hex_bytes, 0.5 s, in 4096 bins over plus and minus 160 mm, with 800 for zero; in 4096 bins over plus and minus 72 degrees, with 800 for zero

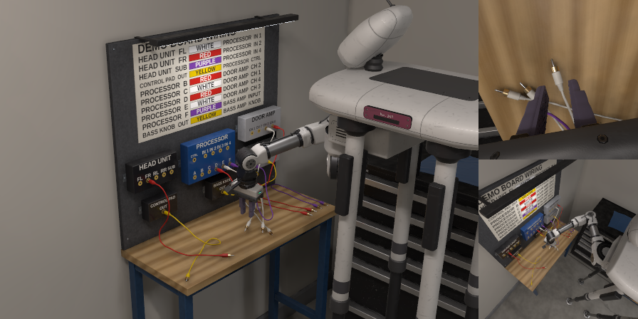R 32 1043 2067, 1 99 14, -82 -7 57, 26. Camera 1117, 0 38 93, 100 0 0

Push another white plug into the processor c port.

7EF7EC8FD7EB7D7819C2B
